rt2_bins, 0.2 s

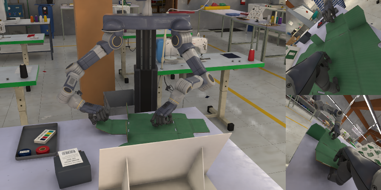R 514 -253 20, 6 35 -93, 16 92 36, 10, tips 17 29 106, 18 65 107, 7 44 74, -10 41 66, -21 39 59. L 516 56 -1, 1 1 -100, -43 90 0, 31, tips 14 -15 107, 16 -79 107, 6 -44 75, -10 -40 66, -21 -39 60. Base. Camera 1942 -94 732, -93 3 -36, 4 100 0

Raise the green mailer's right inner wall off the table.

0 127 130 134 128 128 128 239 128 129 128 128 125 129 128 128 128 128 128 129 128 128 128 128 128 128 128 128 128 169 128 128 128 128 128 128 128 128 128 128 128 128 128 128 128 128 128 128
